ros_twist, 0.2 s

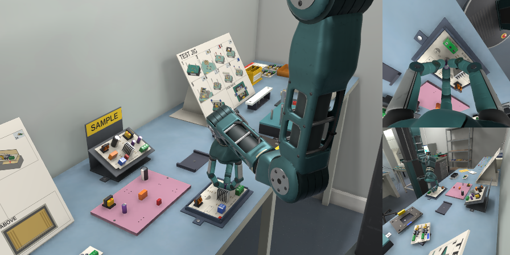R 378 -143 43, 2 -1 -100, -46 89 -2, 6, tips 0 -11 151, 10 6 151, -10 6 151. Base. Camera -229 600 692, 63 -63 -44, -71 -71 0

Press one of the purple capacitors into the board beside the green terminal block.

twist: {linear: {x: 0.002, y: 0.000, z: 0.006}, angular: {x: 0.00, y: 0.00, z: 0.00}}
gripper: {position: 0.004}
thumb: {thumb_x: 0.000, thumb_y: 0.000, thumb_z: 0.000}
index: {index_x: 0.000, index_y: 0.000, index_z: 0.000}
middle: {middle_x: 0.000, middle_y: 0.000, middle_z: 0.000}
cmd_vel: {linear: {x: 0.000, y: 0.000}, angular: {z: 0.00}}
